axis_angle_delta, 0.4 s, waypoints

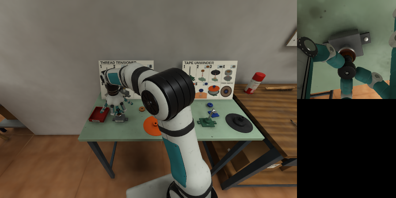R 573 193 86, 0 0 -100, -100 -9 0, 21, tips 0 -18 133, 98 -32 141, 11 15 133, -10 14 132, -99 -32 141. Base. Head -17 41. Camera 23 163 645, 72 -22 -66, -30 -96 0

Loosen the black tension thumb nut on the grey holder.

position: 0.0 0.0 0.0; rotation: 0.04 -0.01 -1.00 8.0; gripper: 2.4; thumb: 0.0 -0.1 0.0; index: 0.1 0.0 -0.1; middle: 0.1 0.1 0.0; ring: -0.1 0.1 0.0; little: -0.1 0.0 -0.1
base: 0.0 0.0 0.0
